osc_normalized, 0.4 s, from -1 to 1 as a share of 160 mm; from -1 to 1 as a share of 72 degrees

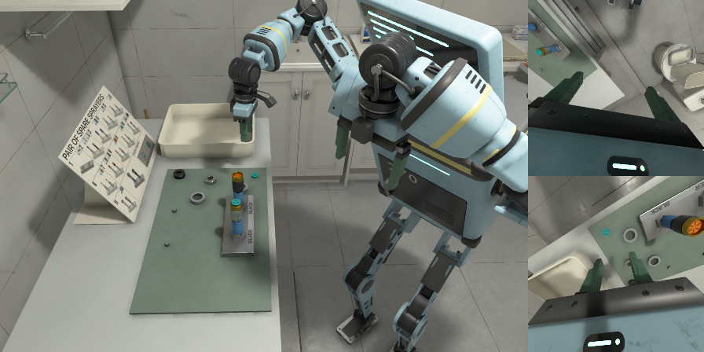R 308 -493 212, 0 0 -100, 82 58 0, 45. L 431 23 450, 0 0 -100, 0 100 0, 110. Base. Camera 955 336 912, -50 -58 -64, -75 66 0

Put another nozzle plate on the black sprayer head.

[-0.038, -0.010, -0.175, 0.001, 0.000, 0.032, 0.17, 0.000, 0.000, 0.000, 0.000, 0.000, 0.000, -1.00, 0.000, 0.000, 0.000]
